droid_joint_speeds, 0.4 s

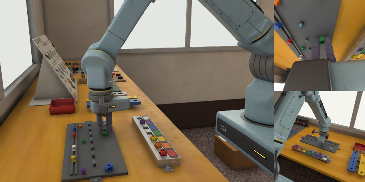R joints -5 44 -13 104 6 39 53, 572 -34 29, 0 0 -100, -99 -17 0, 13. Torso joints 451. Base. Camera 626 693 321, -20 -95 -24, -98 21 -1

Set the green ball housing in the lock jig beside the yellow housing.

[-0.02, -0.06, -0.02, 0.04, -0.01, 0.02, 0.02, 0.99, 0.000, 0.000, 0.000, 0.000]
